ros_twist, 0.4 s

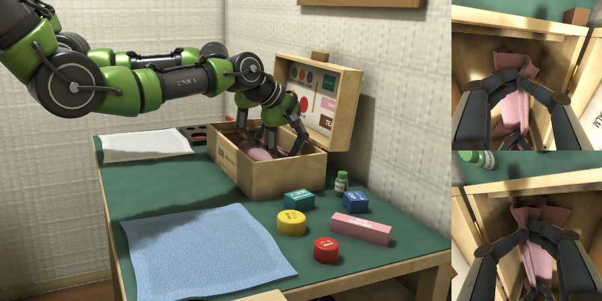R 735 -81 59, 25 0 -97, -97 -1 -25, 0, tips 0 -6 141, 12 9 144, -12 10 145. L 737 84 61, 25 0 -97, 97 0 25, 0, tips 0 -4 141, 12 -21 145, -12 -21 145. Base. Camera 299 -868 397, 32 89 -34, 94 -34 0

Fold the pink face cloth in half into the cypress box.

right_twist: {linear: {x: -0.019, y: 0.000, z: 0.066}, angular: {x: 0.00, y: 0.07, z: 0.00}}
right_gripper: {position: 0.000}
right_thumb: {thumb_x: 0.000, thumb_y: 0.000, thumb_z: 0.000}
right_index: {index_x: 0.000, index_y: 0.000, index_z: 0.000}
right_middle: {middle_x: 0.000, middle_y: 0.000, middle_z: 0.000}
left_twist: {linear: {x: -0.017, y: 0.000, z: 0.065}, angular: {x: 0.00, y: 0.08, z: 0.00}}
left_gripper: {position: 0.000}
left_thumb: {thumb_x: 0.000, thumb_y: 0.000, thumb_z: 0.000}
left_index: {index_x: 0.000, index_y: 0.000, index_z: 0.000}
left_middle: {middle_x: 0.000, middle_y: 0.000, middle_z: 0.000}
cmd_vel: {linear: {x: 0.000, y: 0.000}, angular: {z: 0.000}}
